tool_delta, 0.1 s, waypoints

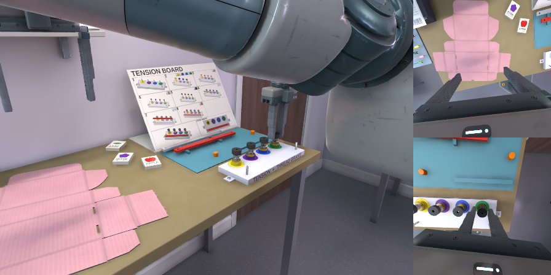R 241 317 884, 0 100 0, 80 0 60, 36. L -293 109 501, 0 100 0, 80 0 60, 128. Base. Camera 380, 0 35 94, 100 0 0

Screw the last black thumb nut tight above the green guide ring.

R500500500500500426500 L500500500500500500500 B500500500
